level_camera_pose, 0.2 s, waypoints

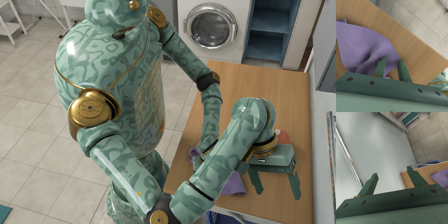R 221 639 322, 32 85 -42, -77 49 41, 80. L 89 975 551, 0 100 -1, -100 0 -2, 31. Base. Camera 1790, -5 73 68, 100 6 0
R555660331532585458423549541080 L522744388500600499400500498031 B500500500

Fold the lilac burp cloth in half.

hold
